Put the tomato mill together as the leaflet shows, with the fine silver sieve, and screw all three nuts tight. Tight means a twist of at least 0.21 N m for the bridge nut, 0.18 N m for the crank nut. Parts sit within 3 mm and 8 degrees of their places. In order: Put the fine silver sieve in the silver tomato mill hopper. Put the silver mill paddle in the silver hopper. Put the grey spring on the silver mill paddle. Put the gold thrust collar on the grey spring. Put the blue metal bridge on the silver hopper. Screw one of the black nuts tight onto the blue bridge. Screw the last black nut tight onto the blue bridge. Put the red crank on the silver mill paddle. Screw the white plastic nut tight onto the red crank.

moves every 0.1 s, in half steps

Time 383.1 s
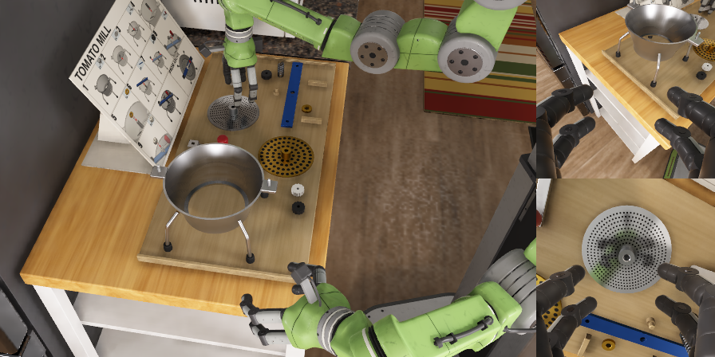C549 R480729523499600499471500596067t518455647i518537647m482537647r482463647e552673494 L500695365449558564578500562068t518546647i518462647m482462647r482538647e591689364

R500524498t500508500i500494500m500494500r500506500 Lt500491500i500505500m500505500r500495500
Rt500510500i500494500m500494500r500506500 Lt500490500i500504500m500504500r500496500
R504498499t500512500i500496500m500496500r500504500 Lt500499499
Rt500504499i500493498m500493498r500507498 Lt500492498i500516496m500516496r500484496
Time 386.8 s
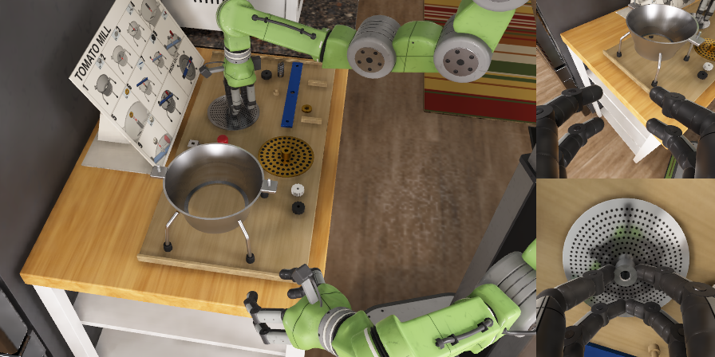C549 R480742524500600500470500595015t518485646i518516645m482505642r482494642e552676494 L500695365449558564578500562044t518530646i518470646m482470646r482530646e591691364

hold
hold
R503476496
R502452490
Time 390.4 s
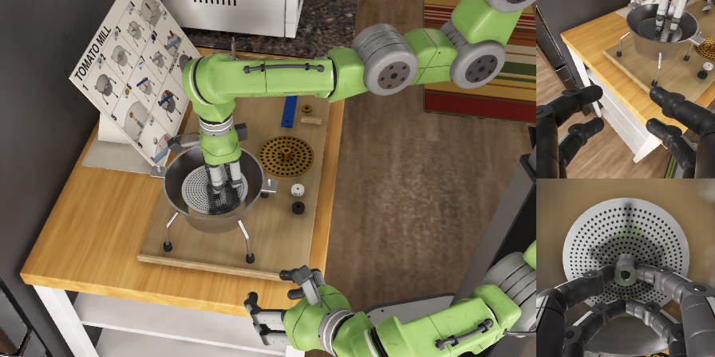C549 R476718441502600499470501595015t518485646i518516645m482505642r482494642e549659463 L500695365449558564578500563044t518530646i518470646m482470646r482530646e591690364

R504558501
R504546501
R504532501
R502522500
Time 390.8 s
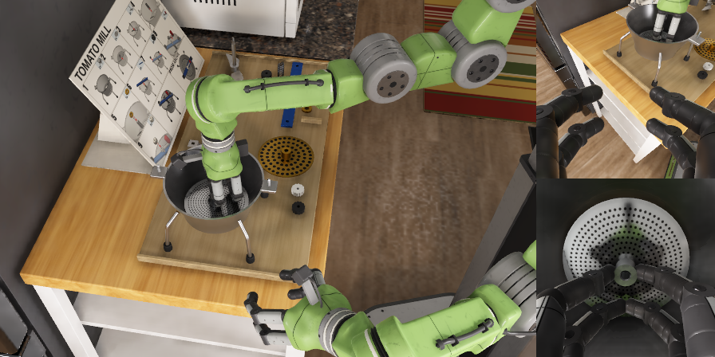C549 R476727441501600500470501595015t518485646i518516645m482505642r482494642e549664463 L500695365449558564578500563044t518530646i518470646m482470646r482530646e591690364

R502518500
R502510500
hold
hold
Rt500509497i500487496m500493497r500507497
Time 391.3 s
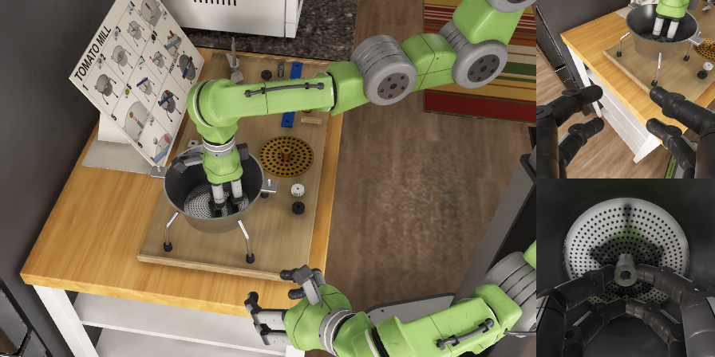C549 R476729440501600499470501595016t518485646i518516646m482506642r482494642e549665463 L500695365449558564578500562044t518530646i518470646m482470646r482530646e591690364

Rt500499500i500499500m500499500r500501500
Ri500501500m500501500r500499500
Rt500499500i500501500m500501500r500499500
Rt500498500i500502500m500502500r500498500
Rt500497500i500502500m500502500r500498500
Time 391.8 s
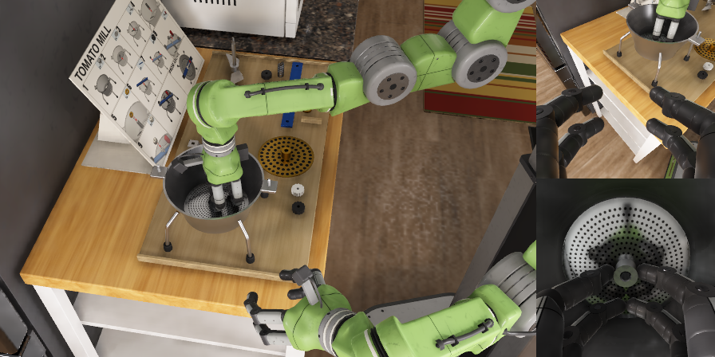C549 R476729440501600499470501595020t518482646i518519646m482508643r482492643e549665463 L500695365449558564578500563044t518530646i518470646m482470646r482530646e591690364

Rt500491500i500509500m500513502r500487502
Ri500512500m500516503r500485503
Ri500509500m500514503r500486503
Rt500498500i500504500m500509502r500491502
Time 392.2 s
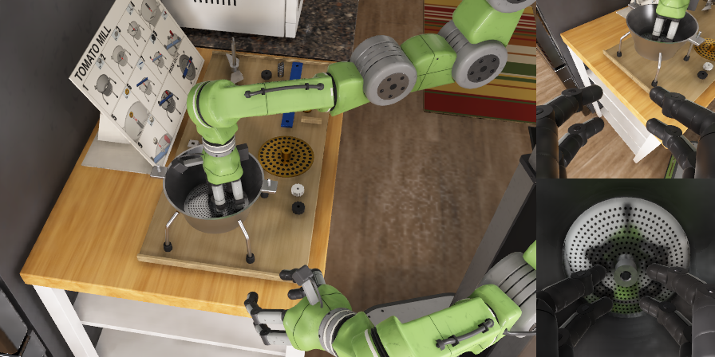C549 R476729440501600499470501595039t518474646i518529646m482523646r482477646e549665463 L500695365449558564578500563044t518530646i518470646m482470646r482530646e591690364

hold
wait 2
Rm500501500r500499500
R502496502
R502492502
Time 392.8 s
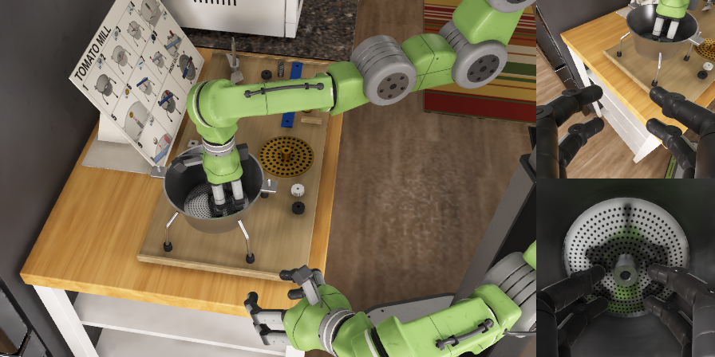C549 R476729441501600499470501595040t518473646i518529646m482526646r482473647e549665463 L500695365449558564578500563044t518530646i518470646m482470646r482530646e591690364

R502480500t500501500i500499500m500499500r500501500
R504462501t500500501i500498500m500500501r500500501
R503434509500502500500t500499500i500500501m500500501r500501500
R504406523502506502500t500505499i500494499m500493498r500508498
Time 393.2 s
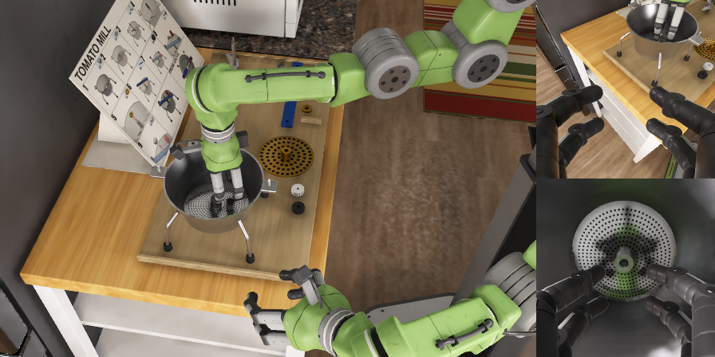C549 R476721441501600499470501596039t518473647i518528646m482527647r482474647e550662463 L500695365449558564578500562044t518530646i518470646m482470646r482530646e591690364

R506400550507512509500t500502500i500499501m500498500r500502500e514466515
R508416583512520514500t500503499i500496499m500495499r500504499e528490523
R507442609515526519500t500507498i500490497m500489497r500510497
R507470623516530523500t500500501i500498500m500501500r500499500
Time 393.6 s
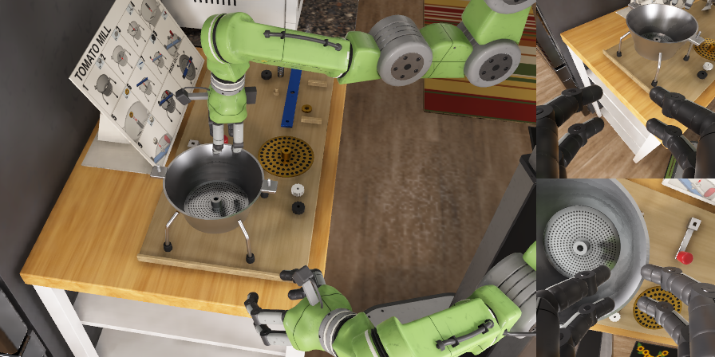C549 R476703460488599508486490599024t518480645i518520645m482517645r482483645e556658468 L500695365449558564578500562044t518530646i518470646m482470646r482530646e591691364

R508490631518532527500t500499501m500502501r500498501
R509500634517532529500t500497501i500503502m500506502r500495502
R510504632515532529500m500502501
R510508632513532531500
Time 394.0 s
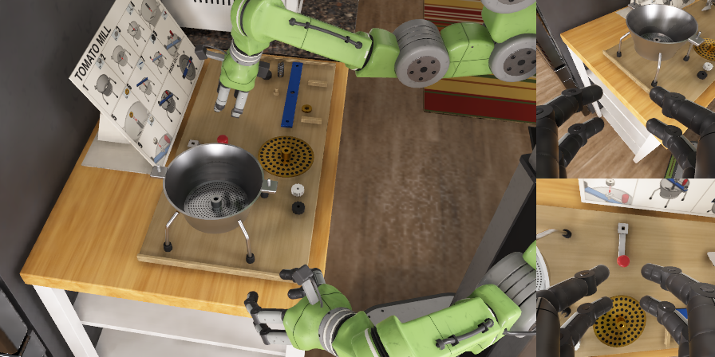C549 R477702488472593522513481597030t518477646i518523647m482522647r482478646e567665475 L500695365449558564578500562044t518530646i518470646m482470646r482530646e591691364

R510514630513530533500
R510518630512530535500
R510522630510528536500
R510522632510528538500
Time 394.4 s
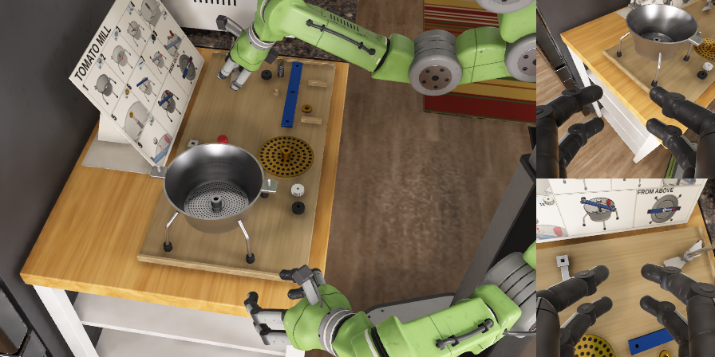C549 R478706515456583535538481591030t518477646i518523647m482522647r482478647e577674479 L500695365449558564578500562044t518530646i518470646m482470646r482530646e591691364

R510522632508526538500t500501500i500499500
R508522631507526540500
R508520627505524539500
R509520621505522539500
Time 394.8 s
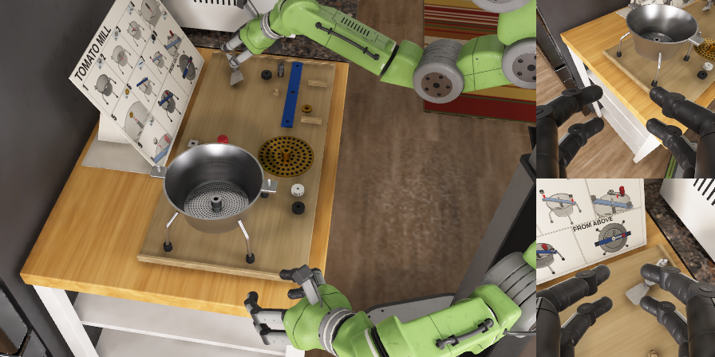C549 R478710543443568547557492582028t518478646i518522647m482522647r482478647e583681481 L500695365449558564578500562044t518530646i518470646m482470646r482530646e591691364

R508516603504518533500
R507512574504512525500
R507506544502506514500
R505504517501504506500
